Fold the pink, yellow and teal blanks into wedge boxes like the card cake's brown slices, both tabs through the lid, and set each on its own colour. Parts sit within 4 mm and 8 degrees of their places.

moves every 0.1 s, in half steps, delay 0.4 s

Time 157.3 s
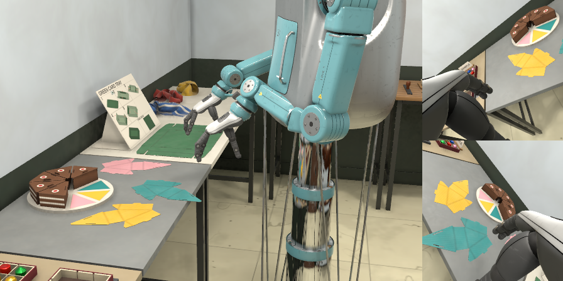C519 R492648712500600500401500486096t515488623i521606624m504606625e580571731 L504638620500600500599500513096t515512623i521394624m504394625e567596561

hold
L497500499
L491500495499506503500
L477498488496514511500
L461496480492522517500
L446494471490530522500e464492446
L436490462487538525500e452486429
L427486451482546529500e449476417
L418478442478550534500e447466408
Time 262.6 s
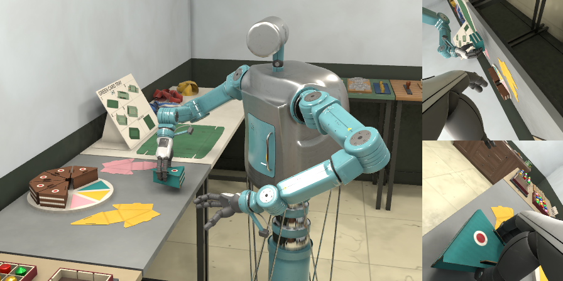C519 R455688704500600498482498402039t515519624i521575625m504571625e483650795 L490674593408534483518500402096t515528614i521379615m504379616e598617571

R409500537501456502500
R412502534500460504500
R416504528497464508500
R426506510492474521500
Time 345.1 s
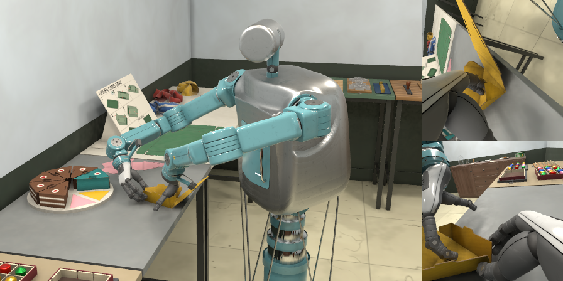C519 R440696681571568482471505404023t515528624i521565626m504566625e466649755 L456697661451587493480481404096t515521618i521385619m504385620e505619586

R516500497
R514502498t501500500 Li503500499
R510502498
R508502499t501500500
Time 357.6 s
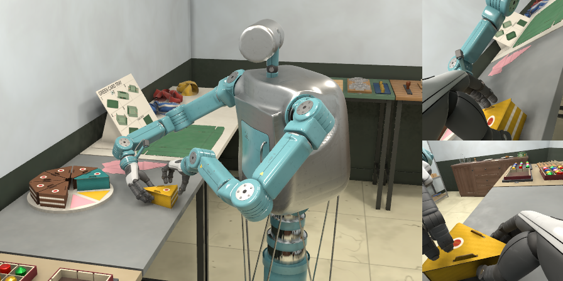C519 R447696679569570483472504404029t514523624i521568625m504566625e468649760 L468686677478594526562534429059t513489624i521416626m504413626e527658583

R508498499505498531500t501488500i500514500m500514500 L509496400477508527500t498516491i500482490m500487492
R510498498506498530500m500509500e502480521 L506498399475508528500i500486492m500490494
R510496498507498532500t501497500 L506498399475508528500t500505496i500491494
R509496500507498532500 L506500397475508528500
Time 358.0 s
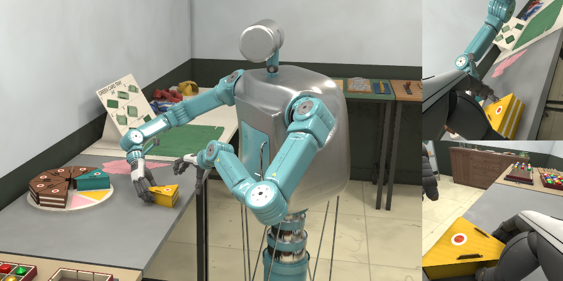C519 R448696679551585488472503404041t513518624i521574625m504574625e469646766 L480677663471593521558534426096t515512623i521398625m504394625e536653569

R511498500506496530500 L504500398475508528500m500499499
R510498498506496530500 L504500398477506527500
R510500498507498532500 L504500398477506527500
R508500499506498530500 L506500397476506530500
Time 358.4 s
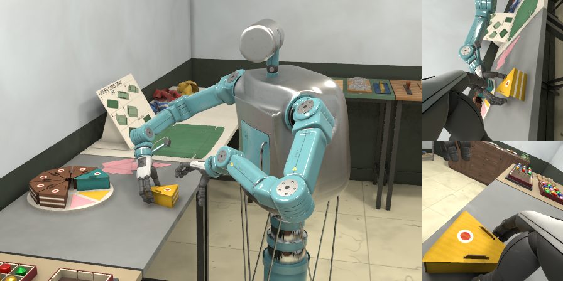C519 R449696679530595492473501404067t514506624i521588625m504588625e470642770 L481676641453588507547532418096t514527615i521380616m504380617e551643555

R504498500503498518500 L506502399476508530500
L504502398477508527500
L501500397477506527500
R500502500500500500500 L503500396477506527500
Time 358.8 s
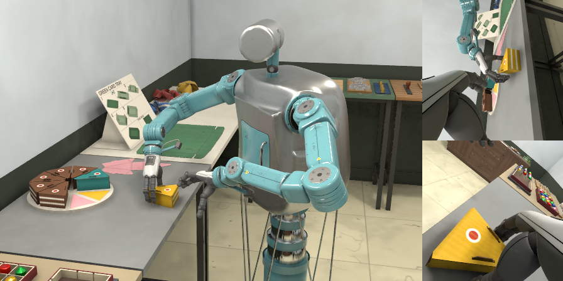C519 R450695679507600497476499403068t515505624i521588625m504588625e471641773 L481676618436577495536525410096t515527614i521379615m504379616e569632548

L506502397475506528500
L504500398476506530500
L503502407479506527500
L503502420483506521500
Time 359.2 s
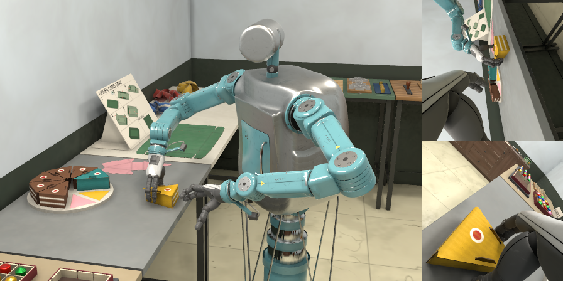C519 R450695679499600499476499403068t515505624i521588625m504588625e471641773 L482675599423562488528517405096t515527614i521379615m504379616e583622546

L502502454490504511500
L500500485
hold
L499498503500498500500
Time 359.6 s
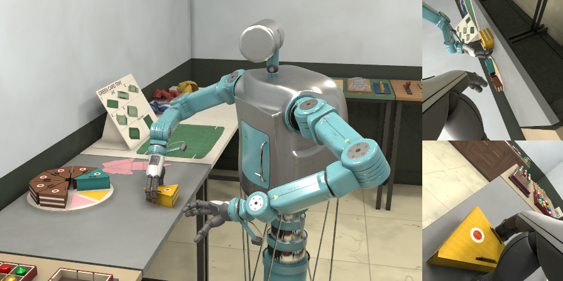C519 R451695679499600499476498403068t515505624i521588625m504588625e471641773 L483674575410540483520504402096t515527614i521379615m504379616e590617547

L500500500
hold
R502500499t500504500i500497500m500497500
R506500499t500510500i500491500m500492500
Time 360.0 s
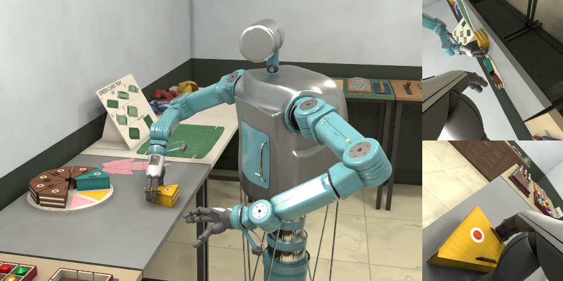C519 R450695679499600499476499403068t515505624i521588625m504588625e471641773 L483674569408534483518500402096t515527614i521379615m504379616e591617547

R510500498500502500500t500513500i500488500m500488500
R508500499t500512500i500488500m500488500
Rt500510500i500488500m500488500
Rt500509500i500488500m500488500
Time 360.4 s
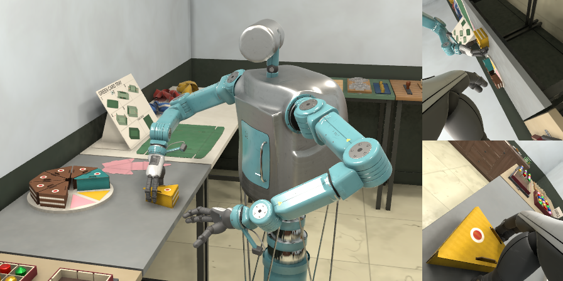C519 R451695679499600499476498403067t515506624i521588625m504588625e471641773 L483674569408534482519500402096t515527614i521379615m504379616e591617547

Rt500499500i500499500m500501500
Rt501503499i499498499m500503500
R500498500t501506498i499497498
R500486500t501507499
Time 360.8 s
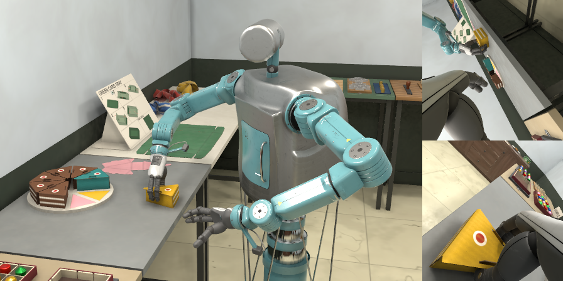C519 R452695679499600499475499403042t515518624i521575626m504574625e472642773 L483674569408534482519500402096t515527614i521379615m504379616e591617547

R500470500t501508499i500493499m500497499
R500462500
R500464500
R500478500t500506499
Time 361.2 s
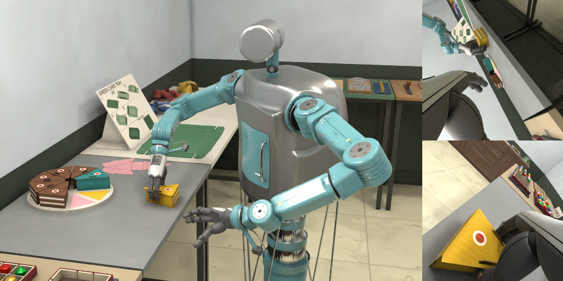C519 R452695679499600499475498403041t515518624i521575626m504573625e472642773 L483674569408534482519500402096t515527614i521379615m504379616e591617547

hold
hold
R500500500
R496500502
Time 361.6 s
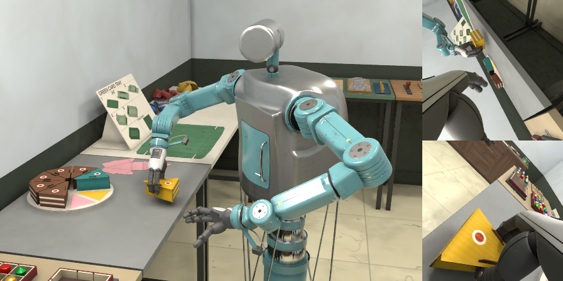C519 R452688679499600499476498403038t515520624i521574625m504571624e471639774 L483674569408534482519500402096t515527614i521379615m504379616e591617547

R476500504502500504500
R451502508501502508500
R434502509502502510500
R425502513503504512500
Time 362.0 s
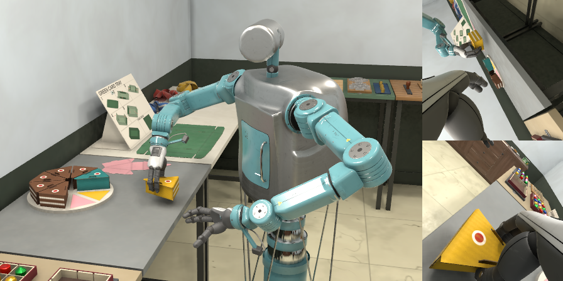C519 R452687679499600499476499403038t515519624i521574625m504571624e471639774 L483674569408534482519500402096t515527614i521379615m504379616e591617547

R422502512504504514500
R422502512502504514500
R420502513502504514500
R421502515504504514500
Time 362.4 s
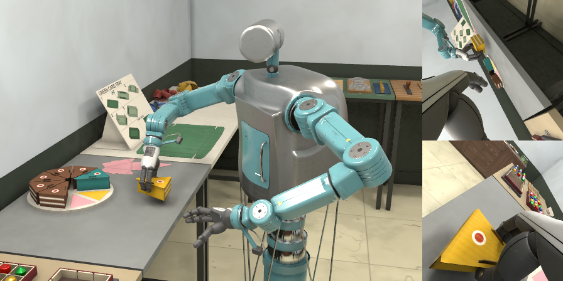C519 R443688680495600500475498403038t515519624i521574625m504571624e470638773 L483674569408534482519500402096t515527614i521379615m504379616e591617547

R423504514503502512500e486494482
R427504512503502512500e486494482
R443510509501502508500
R462514508
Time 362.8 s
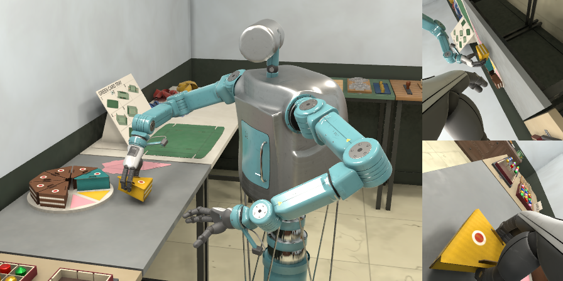C519 R428688682486599501472498404038t515519624i521574625m504571624e468638770 L483674569408534482519500402096t515527614i521379615m504379616e591617547

R479516507
R490514502
hold
hold
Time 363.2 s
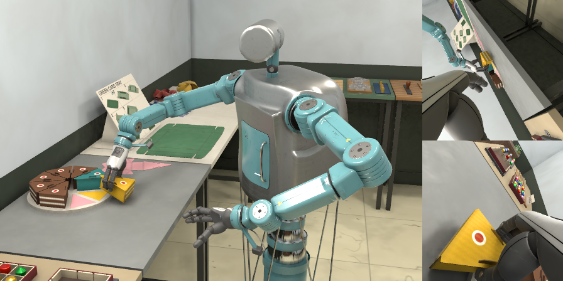C519 R411689685478597504471497404038t515519624i521574625m504571624e465637767 L483674569408534482519500402096t515527614i521379615m504379616e591617547

hold
Rt501503500i500496500
Rt499500500i500499500
Rt500499500i500501500m500501500
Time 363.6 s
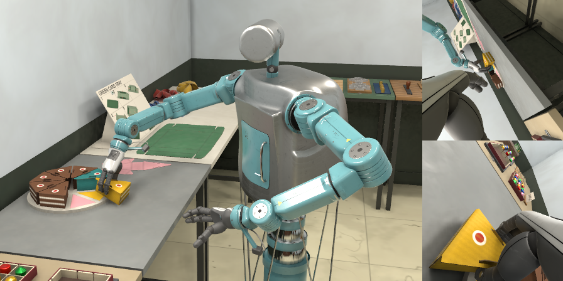C519 R408692686477597504471497404038t515519624i521574625m504571624e465638765 L483674569408534482519500402096t515527614i521379615m504379616e591617547

Rt500498500i500502500m500502500
Rt500498500i500503500m500503500
Rt500497500i500503500m500504500
Rt500492500i500508500m500511501
